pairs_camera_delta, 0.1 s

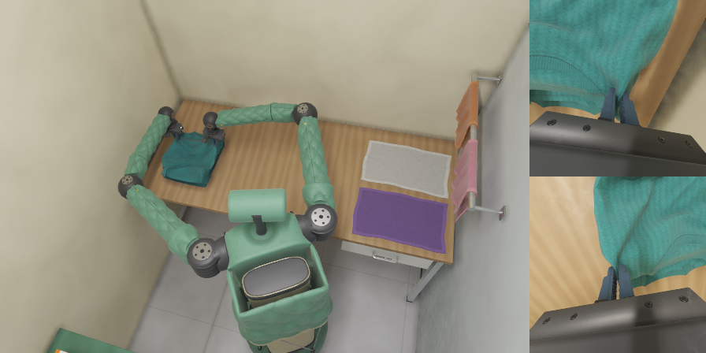R -275 -185 2214, 1 51 86, -96 -24 16, 6. L -517 -228 2314, 10 53 84, -96 -19 23, 10. Base. Camera 2698, -10 -53 -84

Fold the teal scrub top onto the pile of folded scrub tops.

R: position x=+0 y=+0 z=+0 grip=+1 | L: position x=-5 y=-6 z=-20 rotation rx=-0.1 ry=+0.1 rz=+0.0 grip=-4
